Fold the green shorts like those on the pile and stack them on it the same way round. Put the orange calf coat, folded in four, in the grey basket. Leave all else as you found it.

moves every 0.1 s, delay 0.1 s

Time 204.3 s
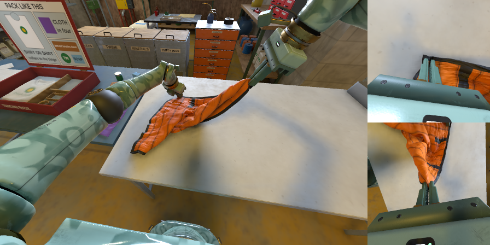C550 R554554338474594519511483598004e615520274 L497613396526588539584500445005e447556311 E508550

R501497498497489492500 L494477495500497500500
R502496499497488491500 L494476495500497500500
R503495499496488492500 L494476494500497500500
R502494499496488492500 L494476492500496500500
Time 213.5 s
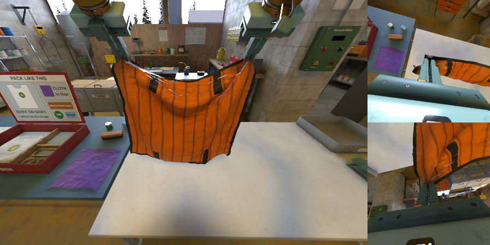C534 R550513357500582557400500500004e597493276 L455514357500582557600500499004e406501283 E500535

hold
hold
hold
hold
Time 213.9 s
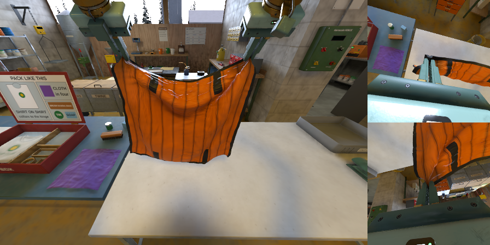C534 R550513357500582557400500500004e597493276 L455514357500582557600500499004e406501283 E500535

hold
hold
hold
hold
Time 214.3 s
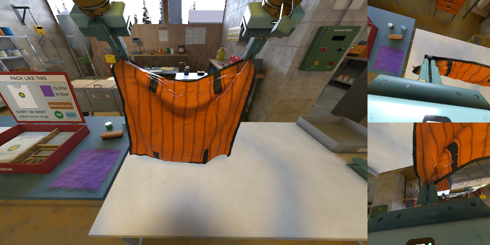C534 R550513357500582557400500500004e597493276 L455514357500582557600500499004e406501283 E500535

hold
hold
hold
hold
hold
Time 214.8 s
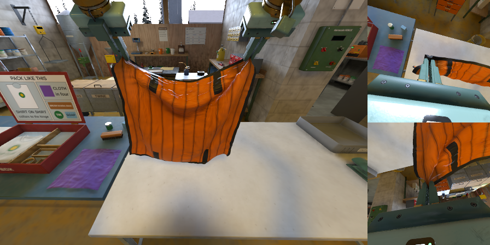C534 R550513357500582557400500500004e597493276 L455514357500582557600500499004e406501283 E500535

hold
hold
hold
hold
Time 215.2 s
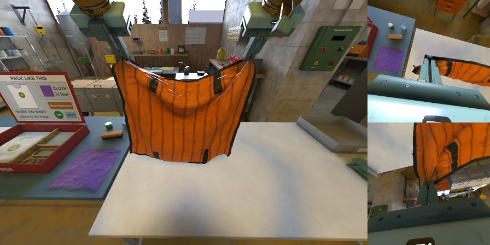C534 R550513357500582557400500500004e597493276 L455514357500582557600500499004e406501283 E500535

hold
R501499499 L498500499
R503499499500501500500 L497500500
R504500499501502500500 L496499500
R505500500501503500500 L495499499
R506500500500503500500 L495499499
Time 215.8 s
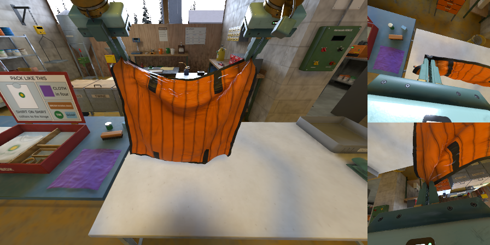C534 R551513357501582558400500502004e598493276 L454514358500582557600500499004e406501283 E500535

R506500499500503500500 L495499499
R506500499500503499500 L495500500
R506500499500503499500 L495500500
R505500499500503500500 L494500500
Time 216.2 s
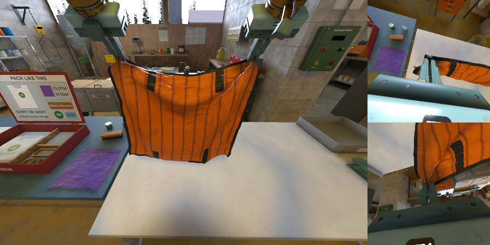C534 R554513357505582557400500508004e598493276 L452514358500582557600500499004e404501282 E500535

R505500499 L494499499499499501500
R505500499500502500500 L496499499
L498499499500500500500
hold
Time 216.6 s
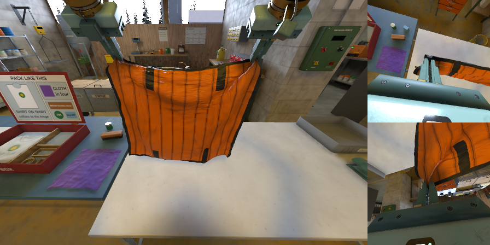C534 R556514357506582557401500510004e599493275 L450514358500582557600501500004e404501282 E500535

hold
R500499499500501500500
L500499499
hold
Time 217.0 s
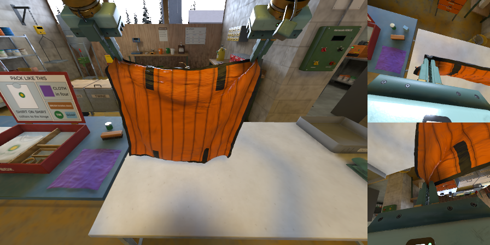C534 R556514357506582557401500511004e599493275 L450514358500582557600500499004e404502282 E500535

hold
hold
hold
hold
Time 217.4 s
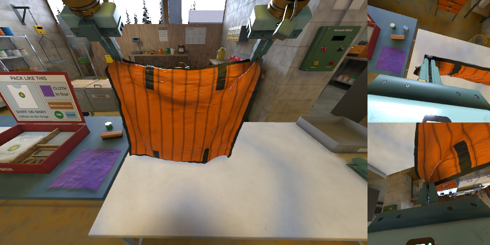C534 R556514357506582557401500511004e599493275 L450514358500582557600500499004e403502281 E500535

hold
hold
hold
hold
